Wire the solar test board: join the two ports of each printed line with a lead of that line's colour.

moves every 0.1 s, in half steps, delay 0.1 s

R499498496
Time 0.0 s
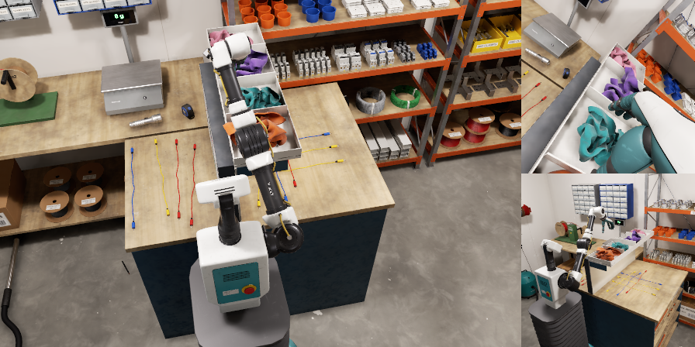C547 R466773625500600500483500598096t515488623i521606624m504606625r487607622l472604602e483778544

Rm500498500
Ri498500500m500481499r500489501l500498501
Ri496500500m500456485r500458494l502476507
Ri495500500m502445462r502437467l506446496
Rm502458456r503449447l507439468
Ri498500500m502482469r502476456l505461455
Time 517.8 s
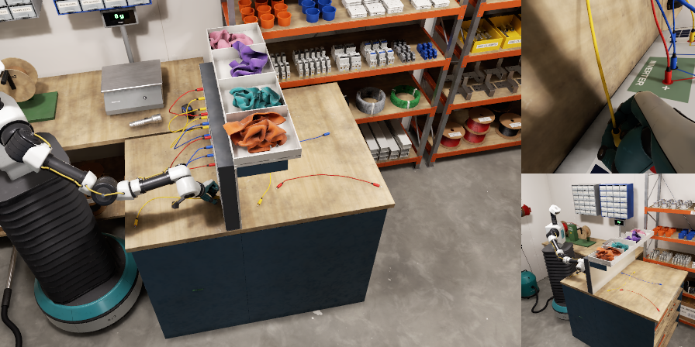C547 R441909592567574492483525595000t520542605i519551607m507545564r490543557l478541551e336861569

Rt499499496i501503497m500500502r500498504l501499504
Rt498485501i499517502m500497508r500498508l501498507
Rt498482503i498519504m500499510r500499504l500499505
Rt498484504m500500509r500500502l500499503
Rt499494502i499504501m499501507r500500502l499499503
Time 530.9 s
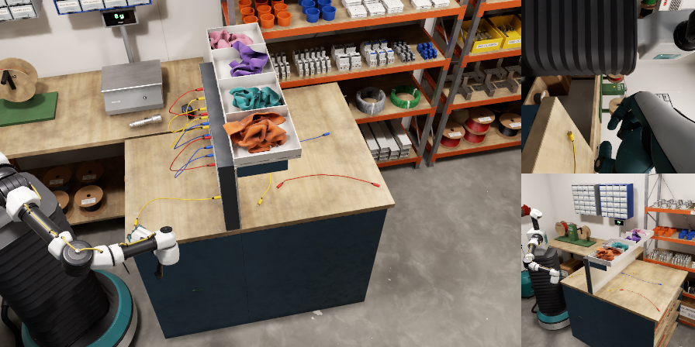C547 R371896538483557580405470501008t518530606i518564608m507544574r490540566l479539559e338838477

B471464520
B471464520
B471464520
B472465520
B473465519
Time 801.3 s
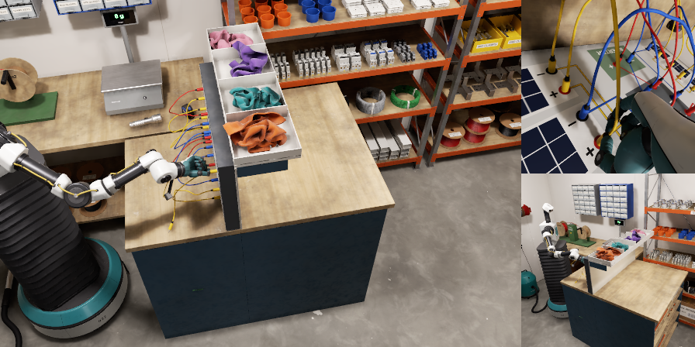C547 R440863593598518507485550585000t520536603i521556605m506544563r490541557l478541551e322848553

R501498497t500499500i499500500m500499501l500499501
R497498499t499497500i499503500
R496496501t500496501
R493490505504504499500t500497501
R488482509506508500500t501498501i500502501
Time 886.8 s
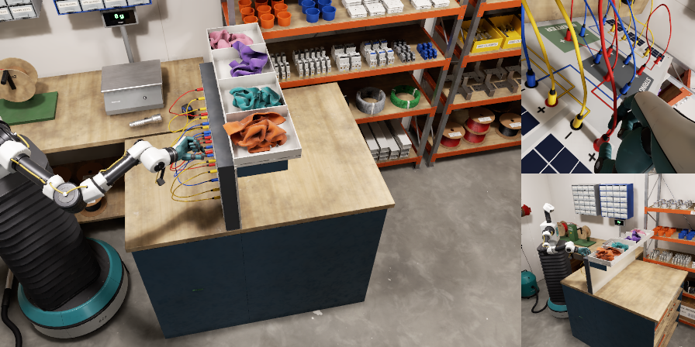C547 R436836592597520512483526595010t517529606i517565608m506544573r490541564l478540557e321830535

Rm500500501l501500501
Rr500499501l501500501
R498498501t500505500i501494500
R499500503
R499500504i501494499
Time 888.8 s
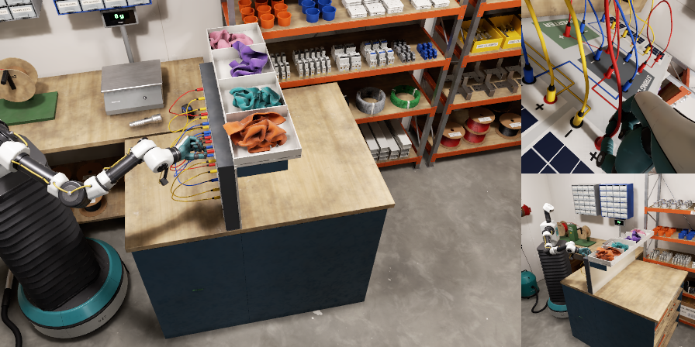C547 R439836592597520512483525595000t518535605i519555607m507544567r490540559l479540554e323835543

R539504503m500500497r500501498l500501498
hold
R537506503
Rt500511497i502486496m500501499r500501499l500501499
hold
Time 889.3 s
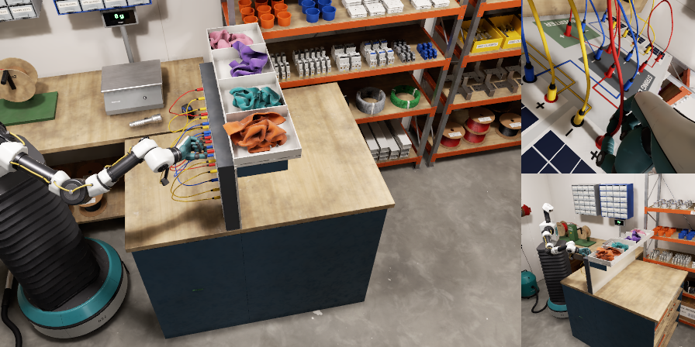C547 R440836592597520512483525595000t518536603i519557605m507544563r490541557l478541551e325837547

R526502501t500505499i501492499
R506500498t499500500i499499500m500499501r500499501l500499501
R497498499t499498500i499502500
R496496501t500497500i499503500
R492492503
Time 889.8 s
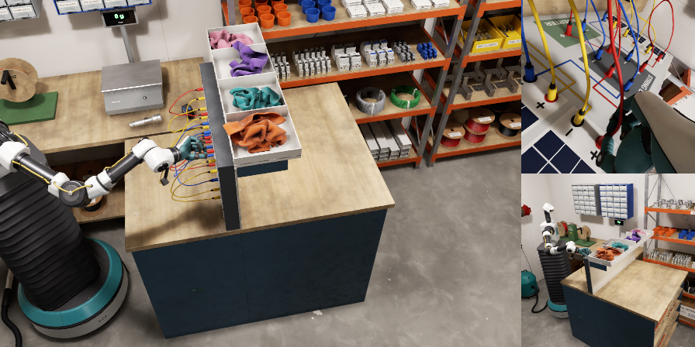C547 R440836592597520512483526595000t519535602i519557604m507544563r490541557l478541551e323835542

R487482505498498501500
R474464511496492506500t500498501
R458444519495484510500t499499502i499502502m500500504r500500503l501500501
R444430529492478513500t499499502i499503502m500500506r500499504l501498503
R439426537489474517500t499499503i499503502m500500508l501499505
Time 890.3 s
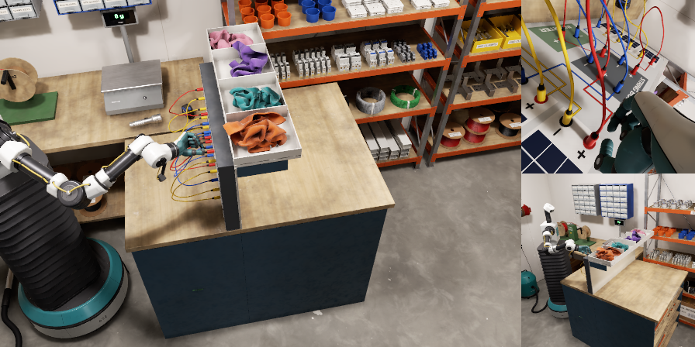C547 R435830594596524517477527594004t518532603i518560606m507543564r490540558l478541552e323829538

R430434542486468520500t500498502m500500506r500500505
R420452542483464523500m500500504l500500502
R408476533480462522500i500501500r500501503l500500502
R399502520479464518500m499500502r500500502
R405520503482470515500l500500502
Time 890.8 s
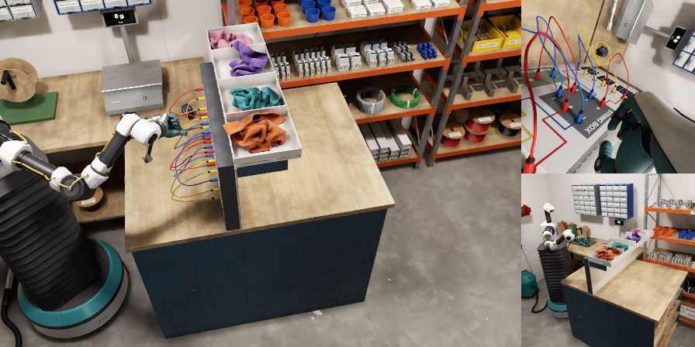C547 R418818604584541536450531581007t518531606i518563608m507543573r490540564l479539557e326825542

R421526493485478512500
R436526489487482511500
R446526492486482509500l501500501
R457520494488484509500
R473514497490486508500
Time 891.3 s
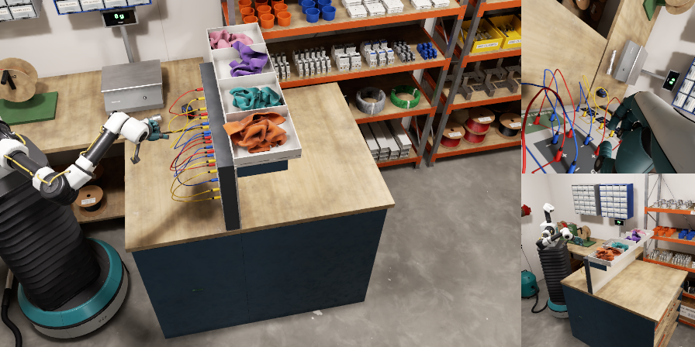C547 R396825603568557546429536561008t518530606i518564608m506543574r490540566l479539559e319808527

R487506498493492505500
hold
R498498501498500501500
hold
hold
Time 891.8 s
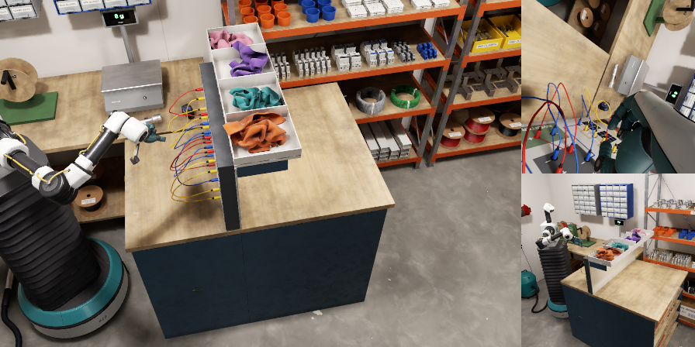C547 R393827603563562547424536554008t518530606i518564608m506543574r490540566l479539559e319809528

hold
hold
hold
R499498503
hold
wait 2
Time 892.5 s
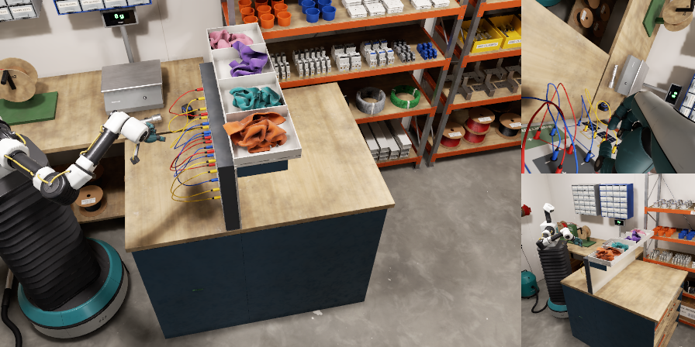C547 R393827603563562547424536554008t518530606i518564608m506543574r490540566l479539560e319810529

Rt499489501i499511500
Rt497483507i497521510
Rt498478515i497530518
Rt498471515i499528514
Rt502473509
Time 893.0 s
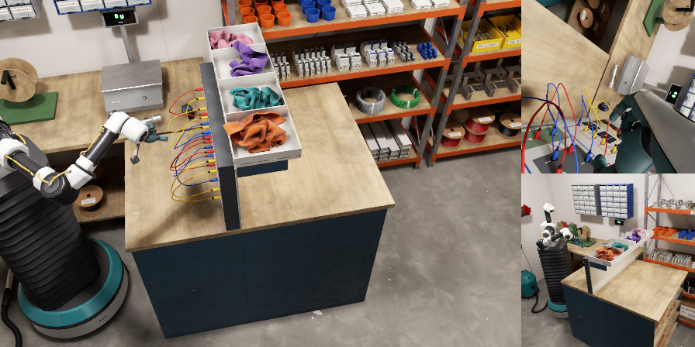C547 R393827603563562547424536554041t516511618i514591623m506543574r490540566l479539560e319810529

Rt501482502i501510499
Rt499493499i500505499
hold
hold
hold
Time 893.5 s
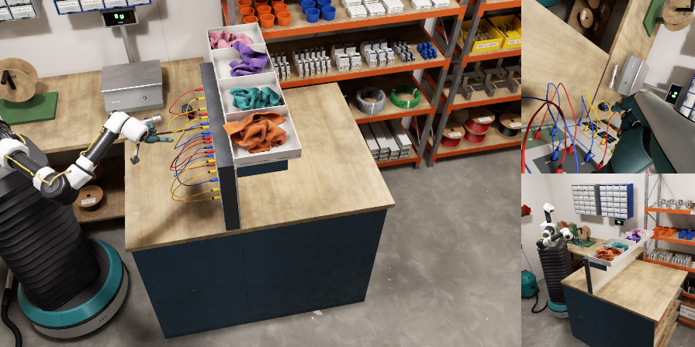C547 R393827603563562547424536554071t515488623i515606624m506543574r490540566l479539559e319810528

hold
hold
hold
hold
hold
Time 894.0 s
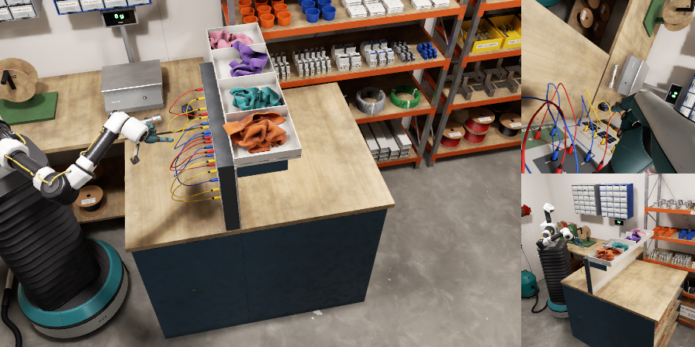C547 R393827603563562547424536554071t515488623i515606624m506543574r490540566l479539560e319810528

hold
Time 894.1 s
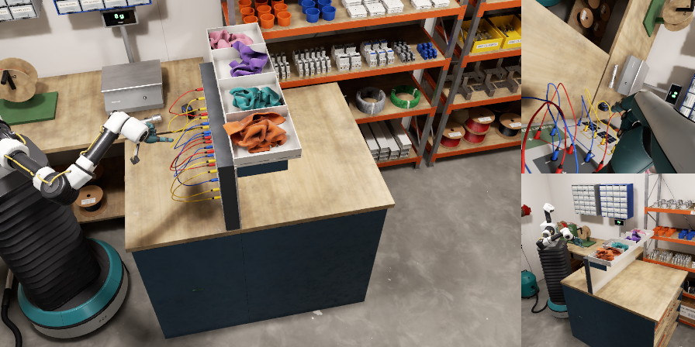C547 R393827603563562547424536554071t515488623i515606624m506543574r490540566l479539560e319810528

hold
hold
hold
hold
hold
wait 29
done
